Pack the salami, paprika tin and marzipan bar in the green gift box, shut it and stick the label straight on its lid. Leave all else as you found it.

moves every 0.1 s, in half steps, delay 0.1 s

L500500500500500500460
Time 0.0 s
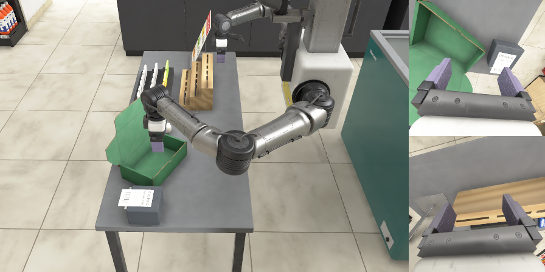C541 R520741685500600500498500400094e595686717 L460723500500600500498500400094e521686447

L486516498500508500460
L461540495500522500460
L444556493500532500460
L437556494500534500460
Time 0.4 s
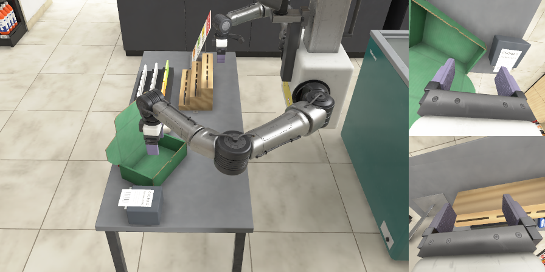C541 R520741685500600500498500400094e595686717 L453730499500600500484500401073e518690450

L439558494500534500460
L444562493500536500468
L455566495498534501500
L470570498500530503500
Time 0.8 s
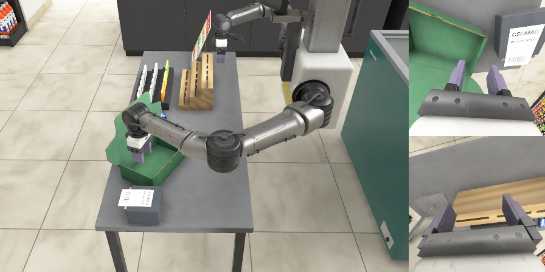C541 R520741685500600500498500400094e595686717 L441743498501600500460500408037e512696459

L486554498501520502500e496520511
L496526498500510500500
hold
hold
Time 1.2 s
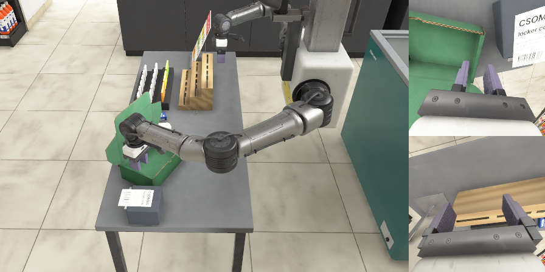C541 R520741685500600500498500400094e595685717 L439750498500600500451500413032e511699460

L500504500
L500526500
L497550500
L497562500
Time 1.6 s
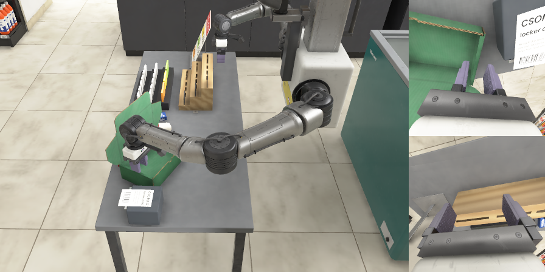C541 R520741685500600500498500400094e595685717 L439755498500600500451500413032e511701461

L497562500500500500485
L498548501
L500530500
L500512500
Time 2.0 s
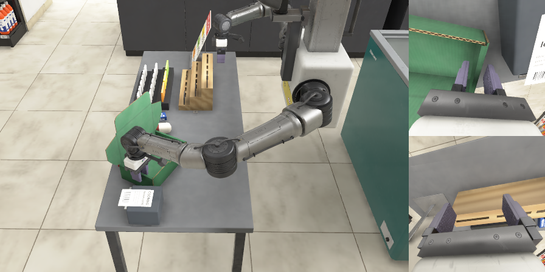C541 R520741685500600500498500400094e595685717 L439766498500600500451500413024e511707463

hold
L500500500
hold
hold
hold
L500500500500500500495
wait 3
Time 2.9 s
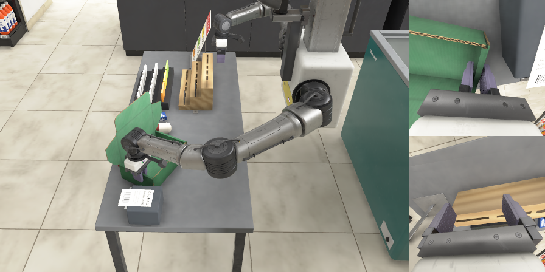C541 R520741685500600500498500400094e595685717 L439766498500600500451500413013e511707463

L500500500500500500497
hold
L500500500500500500497
hold
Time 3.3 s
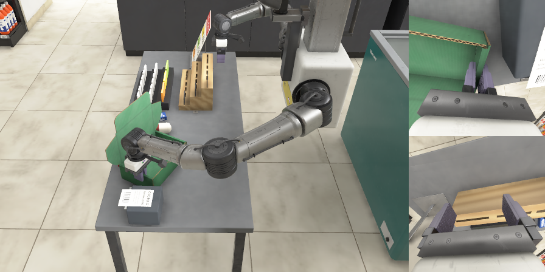C541 R520741685500600500498500400094e595685717 L439766498500600500451500413009e511707463

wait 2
L500496500
L500492500
L498492501
L497496500500504500500
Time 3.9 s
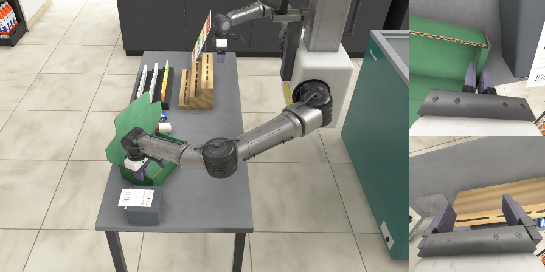C541 R521741685500600500498500400094e595685717 L439765498500600500451500413009e511706463

L498498501500506500500
L500500500501506502500
L500500500501508502500
L500500500500510500500
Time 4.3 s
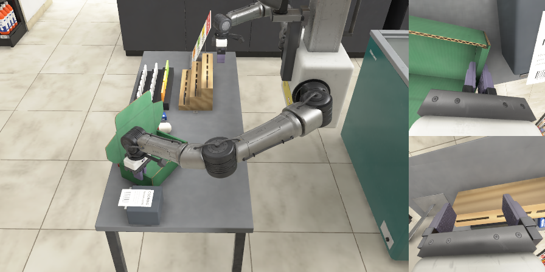C541 R520741685500600500498500400094e595685717 L439765498500600500447500415009e511707462

L497498502502514499500
L497498502502516499500
L498500504500518500500
L501500504500520500500e494492502
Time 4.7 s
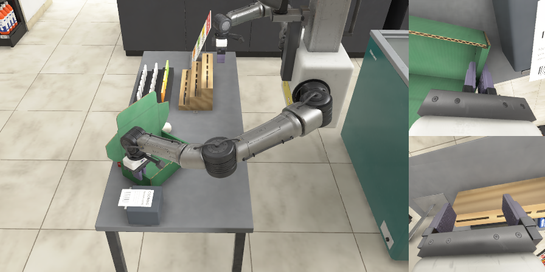C541 R520741685500600500498500400094e595685717 L438765498500600500439500421009e511707463

L499500506502522499500
L499498506502524499500
L499498508501526502500
L501500512501528502500
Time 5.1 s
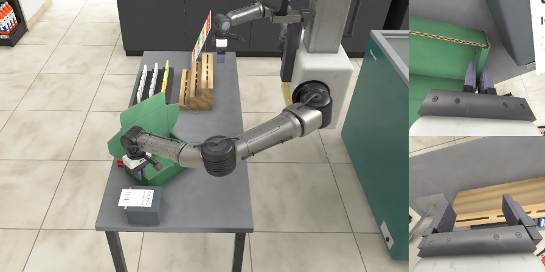C541 R520741685500600500498500400094e595686717 L438765500500600500426500433009e510706464

L504500512502528499500
L504500512502530499500
L504498515500532500500
L506498518500534500500
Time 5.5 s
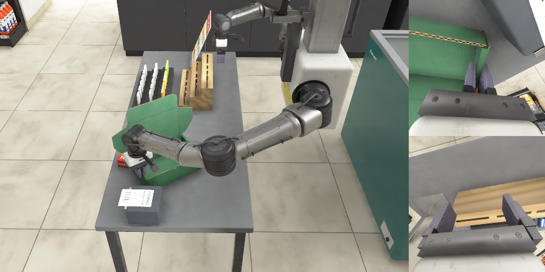C541 R520741685500600500498500400094e595686717 L439765502500600500413500451009e510706464

L510500520500534500500
L512500521502536499500
L514500522502536499500
L517498525500536500500e500494500
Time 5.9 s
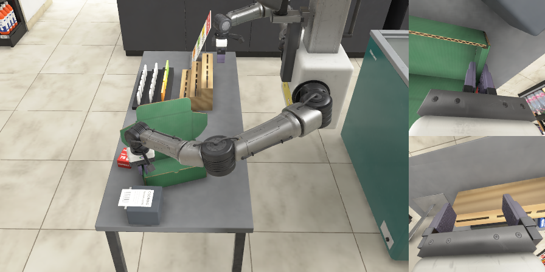C541 R521741685500600500498500400094e595686717 L441765506500600500403500476009e510706464

L521500524500536500500e500494497
L523500526502536499500e499496498
L524500524500536497500
L527498525500536500500
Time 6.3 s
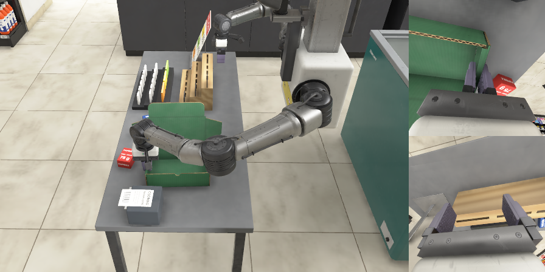C541 R520741685500600500498500400094e595686717 L446765512500600500400500503009e510705464

L530500525500536500500
L533500525502536499500
L534500524500536497500
L535500526499536498500
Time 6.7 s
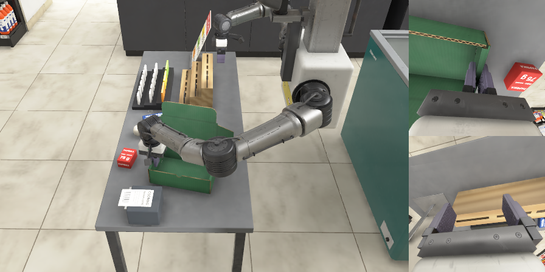C541 R520741685500600500498500400094e595686717 L452765517500600500405500530009e511705462

L537500524500534500500
L537498522502532499500
L538498519502530499500e502494493
L538500519500530500500e502492493
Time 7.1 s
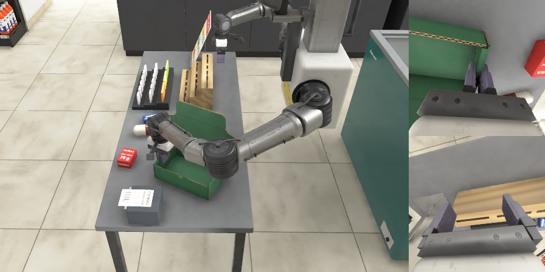C541 R521741685500600500498500400094e595686717 L460765522500600500415500553009e512705460

L538500519499528498500
L538500516500526497500
L535498513502526499500
L534500511500524500500
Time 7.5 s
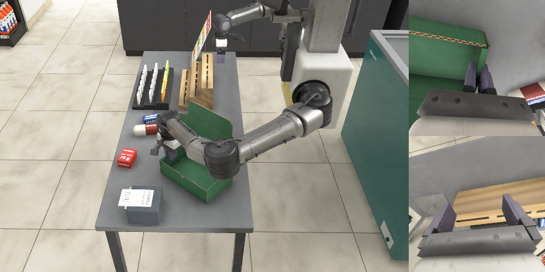C541 R520741685500600500498500400094e595686717 L468765526500600500428500570009e513705458

L531500511499522498500
L527500509499518498500
L525500506499516498500
L524500504499514498500
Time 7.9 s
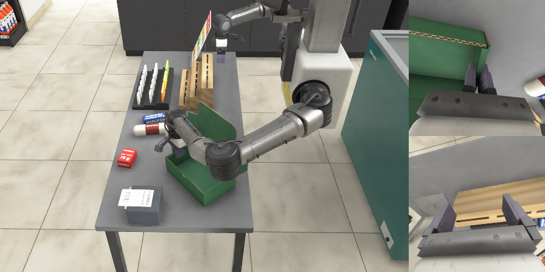C541 R520741685500600500498500400094e595686717 L474765528500600500440500580009e514705457

L519500505499512498500
L514500505500508500500
L510500503502506499500
L508500501502506499500
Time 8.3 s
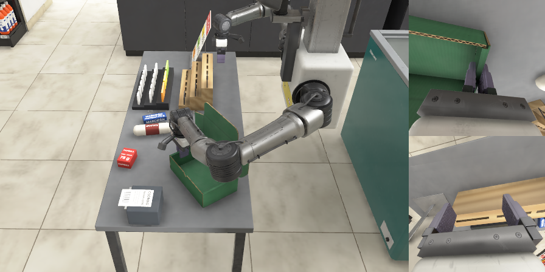C541 R520741685500600500498500400094e595686717 L478765529500600500446500584009e514705456

L507500502499504498500
L504506502
hold
L500504500500500500500
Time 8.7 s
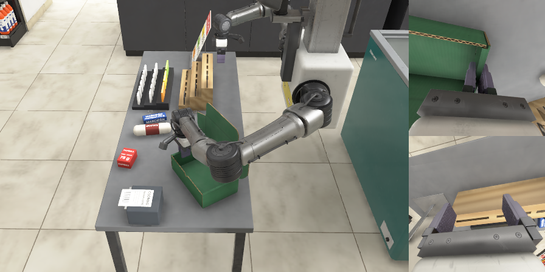C541 R520741685500600500498500400094e595686717 L480766529501600500448500586009e514705457

hold
hold
R500462500 L500500500500500500521
R500428500
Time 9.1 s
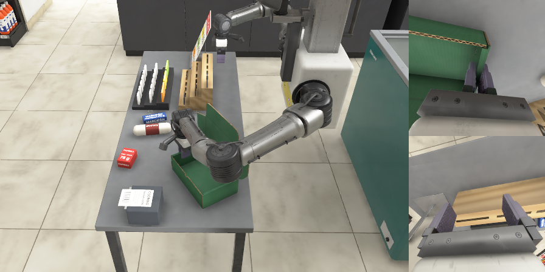C541 R520738685500600500498500400094e595686717 L480766529500600500448500586009e514705457

R500444500
R500480500 L500494500
L499466498
L495438497
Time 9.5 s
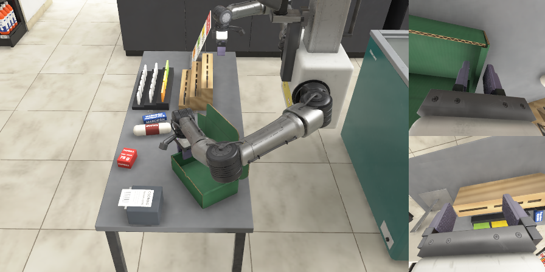C541 R521731685500600500498500400094e596685717 L480763529500600500449500586030e514704456

L471440492e498464497
L445460485e492474509
L424484478e488486517
L422500478
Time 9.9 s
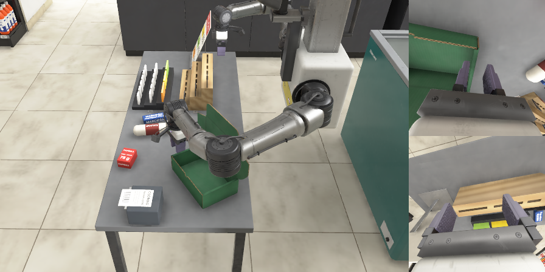C541 R520731685500600500498500400094e596685717 L469754526501600500448500586030e513699458

L448504485
hold
L500502500
hold
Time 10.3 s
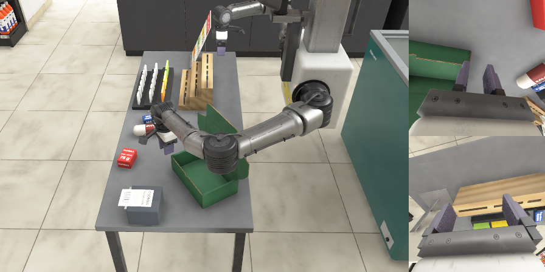C541 R520731685500600500498500400094e596685717 L463755524501600500449500586030e512699460

hold
R500492500e500490500 L500492500e502490499
R500476500e500474500 L500476500e502476499
R500460500e500458500 L500460500e502460499
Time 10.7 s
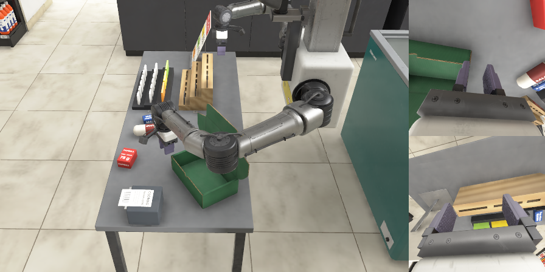C541 R521728685500600500498500400094e596682717 L463752524500600500449500586030e512696460

R498450501e500454500 L500450500e502452499
R500442500e500452500 L500442500e500448497
R500448500e500456500 L500448500e500452500
R500456500e500458500 L500454500e500456500
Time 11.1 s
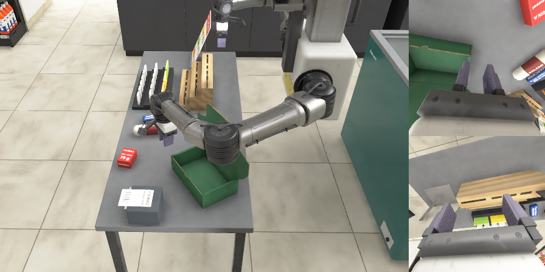C541 R521717685500600500498500400094e596673717 L463741524500600500449500586030e512686460

R500460500e500458500 L500460500e500458500
R500472500e500458500 L500470500e500464500
R500486500 Le502480499
hold
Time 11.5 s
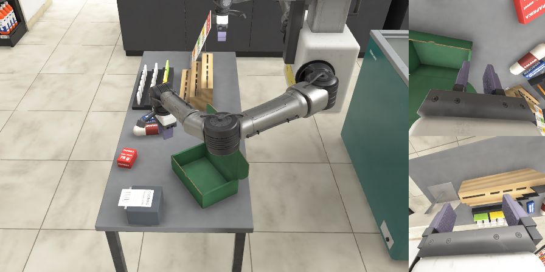C541 R520711685500600500498500400094e596664717 L463735524500600500448500586030e512679460

L500502500
hold
hold
hold
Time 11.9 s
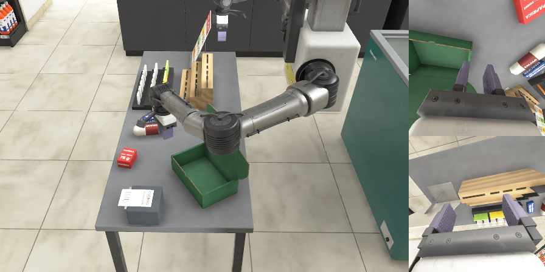C541 R520711685500600500498500400094e596664717 L462735524500600500448500586030e512679460

B500500505
B500500513
B500501523
B500502532
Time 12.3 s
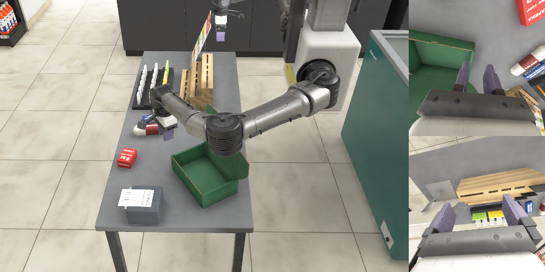C541 R516711682500600500501500400094e590664717 L464735519500600500445500584030e516679456

B500502541
B500502549
B500502556
B500502563
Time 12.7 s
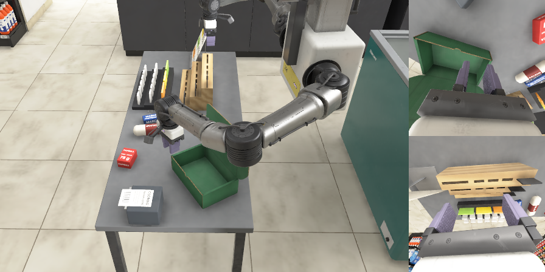C541 R501711668500600500516500401094e569664712 L472735499500600500434500575030e532679444

B501502569
B501503574
B500503577
B501503580
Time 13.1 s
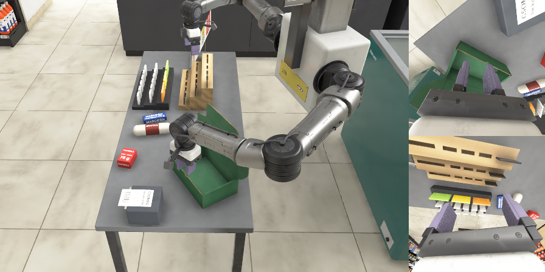C541 R480711641500600500537500407094e538664700 L489735470500600500419500559030e560679430

B502503582
B502503583
B501503582
B501503579
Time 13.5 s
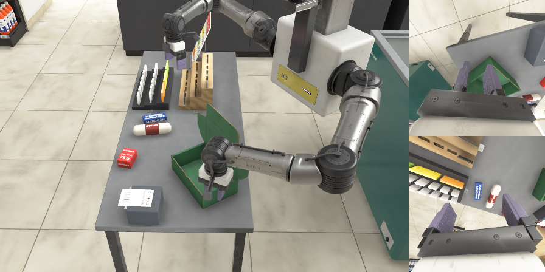C541 R465711607500600500558500419094e506665678 L515735443500600500407500538030e593679422

B502502576
B502502572
B502502567
B502502561
